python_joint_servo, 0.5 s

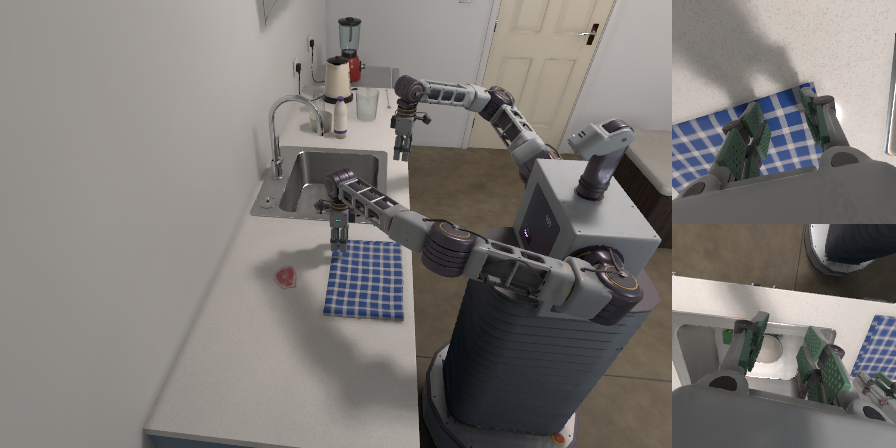R joints 133 74 -111 108 -73 106 -136, 479 -401 1117, -1 -1 -100, 17 98 -1, 49. L joints 100 -3 -106 49 -72 85 50, 671 -83 951, 0 1 -100, 1 -100 -1, 50. Torso joints 282. Camera 566 908 1844, 9 -77 -64, -99 -11 0
right.servo_j([2.320, 1.292, -1.940, 1.885, -1.277, 1.851, -2.372])
right.gripper.move(0.049)
left.servo_j([1.753, -0.060, -1.842, 0.852, -1.256, 1.482, 0.880])
left.gripper.move(0.050)
torso.move(0.282)

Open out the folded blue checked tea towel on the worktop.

left.servo_j([1.729, -0.058, -1.853, 0.859, -1.267, 1.456, 0.882])
